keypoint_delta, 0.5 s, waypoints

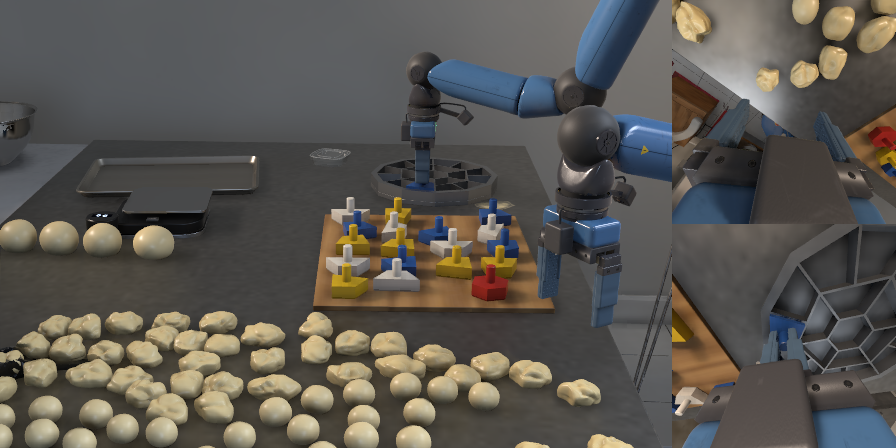R 181 590 1998, 0 100 0, 12 0 99, 14. L 311 523 1189, 0 100 0, -47 0 88, 94. Base. Camera 644, 0 33 94, 100 0 0

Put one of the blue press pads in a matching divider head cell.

R500503500498501484502501516 L500500500 B500500500
